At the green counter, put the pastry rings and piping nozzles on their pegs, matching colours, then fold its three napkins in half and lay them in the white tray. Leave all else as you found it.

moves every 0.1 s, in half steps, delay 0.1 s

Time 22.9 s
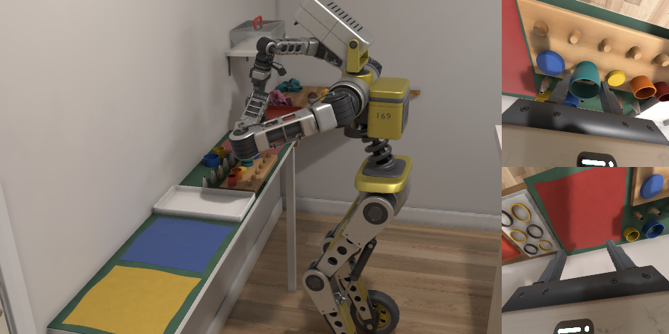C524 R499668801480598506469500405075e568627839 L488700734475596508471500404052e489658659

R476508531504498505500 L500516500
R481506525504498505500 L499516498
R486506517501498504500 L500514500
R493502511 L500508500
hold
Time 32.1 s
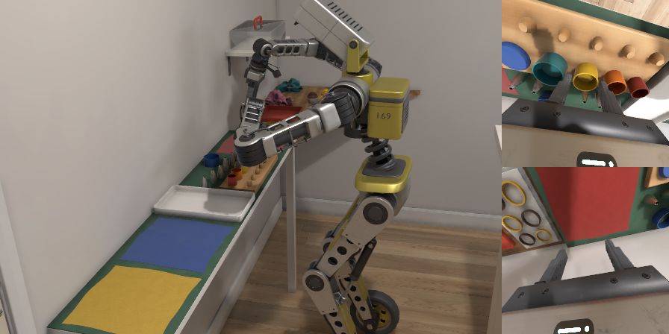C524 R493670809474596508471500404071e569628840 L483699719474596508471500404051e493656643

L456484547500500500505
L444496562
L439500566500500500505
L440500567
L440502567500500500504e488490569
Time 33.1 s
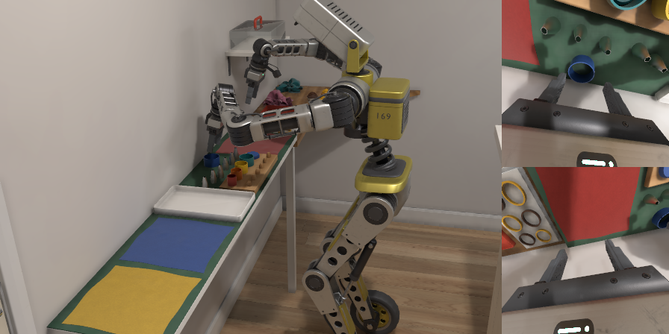C524 R493670809474596508471500404071e569628840 L458695747475597507472500404070e487652674

L494540506501500502503
L499542503
L500540500
L500534500
L500528500
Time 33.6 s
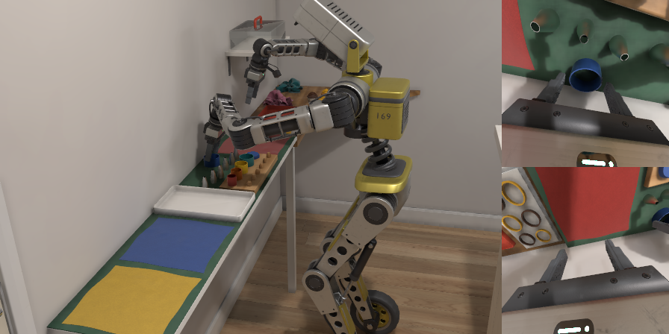C524 R493670809474596508471500404071e569628840 L455706750475596507472500404073e488657677

L500516500
hold
hold
hold
L500500500500500500495
hold
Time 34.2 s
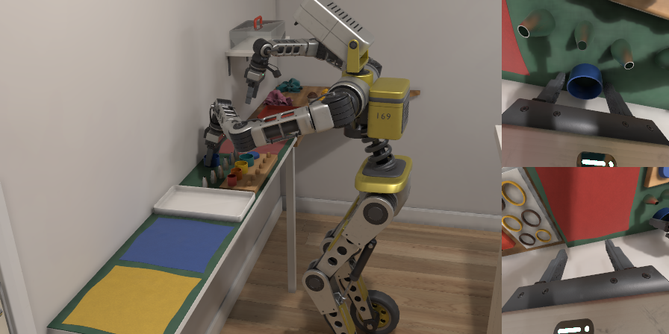C524 R493670809474596508471500404071e569628840 L455710750474596508472500404073e489659677

L500500500500500500495
hold
L500500500500500500495
hold
L500500500500500500495
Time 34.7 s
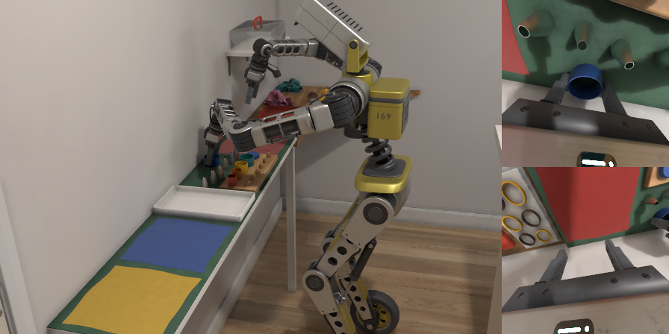C524 R493670809474596508471500404071e569628840 L455710750474596508472500404060e489659677

hold
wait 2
L500486500
L500468500
L500450500
L500442500
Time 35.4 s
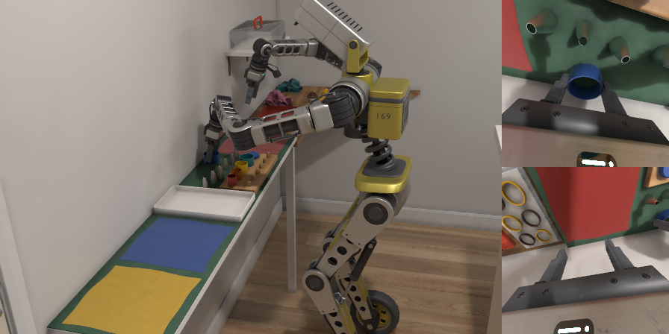C524 R493670809474596508471500404071e569628840 L455705750474596508472500404059e489657676

L510442499e493468498
L525448500
L551468501
L575488504
L589498503
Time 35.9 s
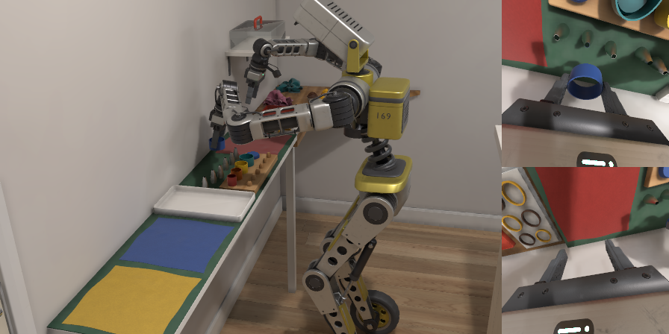C524 R493670809474596508471500404071e569628840 L463693750474596508472500404059e487651676

L595500503
L594500504
L587502504e502506514
L572508502e502504512
L553514502e500500506
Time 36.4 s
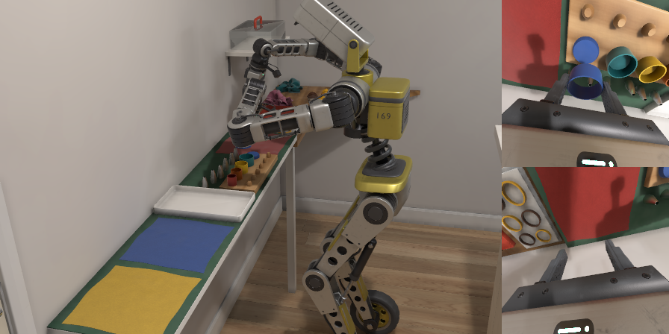C524 R493670809475596508471500404071e569628840 L487693751474596508472500404059e488654677

L532526500e499494503
L515534501e499498498
L504532501
L500526500
L499520498
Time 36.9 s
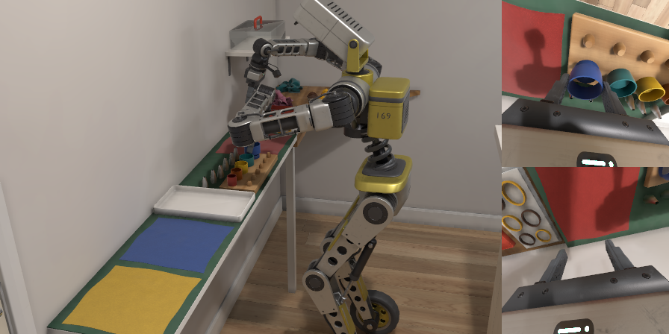C524 R493670809474596508471500404071e569628840 L493700751474596507472500404059e488655678

L500516500
L500516500
L500514500
L500508500
hold
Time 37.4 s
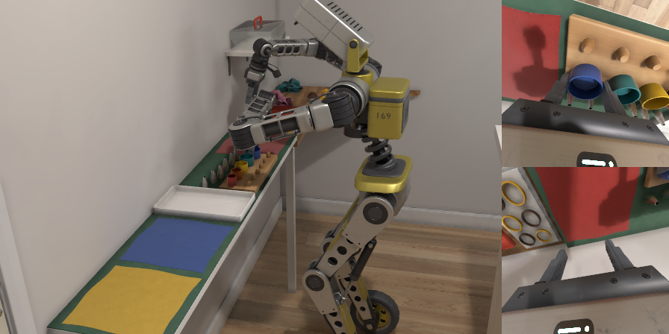C524 R493670809474596508471500404071e569628840 L493704751474596508472500404059e489657677

hold
L500502500500500500510
L500502500500500500506
hold
hold
hold
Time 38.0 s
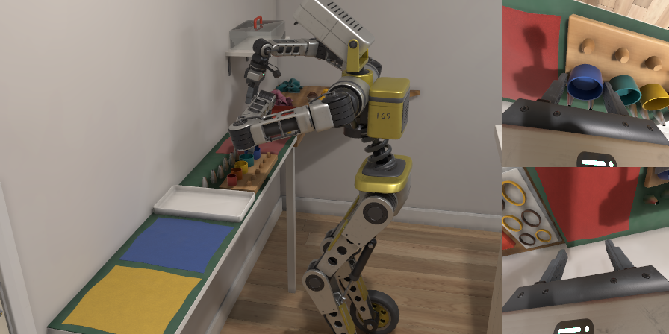C524 R493670809474596508471500404071e569628840 L493704751474596508472500404065e489657677

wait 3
L500484500
L500468500
L497454499
L494448494500502500496
L481460474499500496500
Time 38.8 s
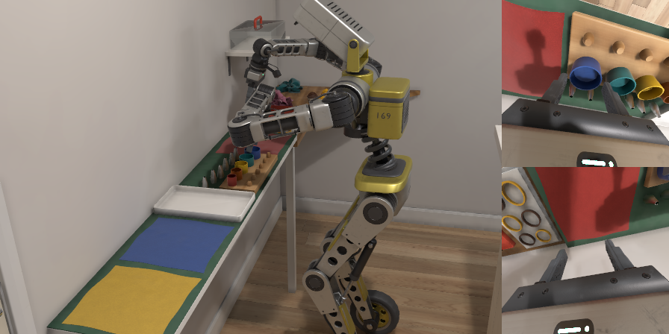C524 R493670809474596508471500404071e569628840 L493698751474596508472500404065e488655677

L467476454498500492496
L453492437497500490500
L448500428497500490495
L445504425497500490500
L445504425497500490496e509490430
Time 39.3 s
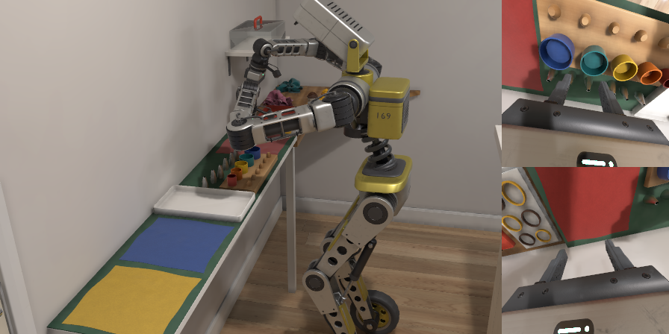C524 R493670809474596508471500404071e569628840 L482693736481598506471500404052e487652664

L445504425496500489500e511486436
L445502425496500489495
L445502425497500490500
L444504423497500490496
L445504425495500491500
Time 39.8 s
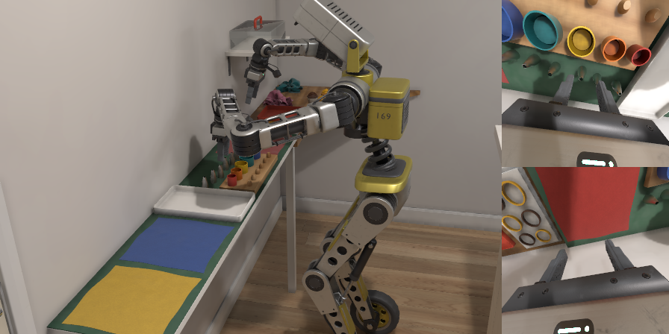C524 R493670809474596508471500404071e569628840 L467693715491600503471501404039e491650646

L445504427495498491496
L452506435497498490500
L462510447498500492500
L475522466
L486534481499500498500
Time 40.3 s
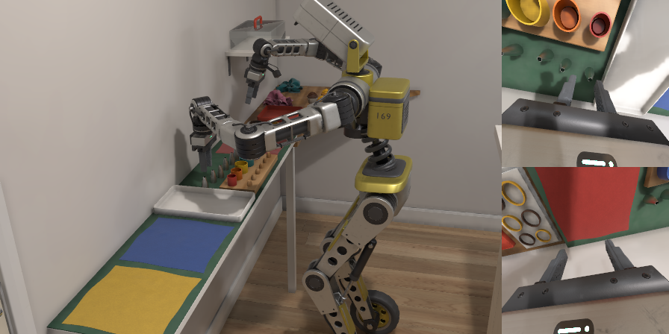C524 R493670809474596508471500404071e569628840 L454695698500600500471500404035e494649639

L495540491
L499542498
L500544500
L501542502
L500536500
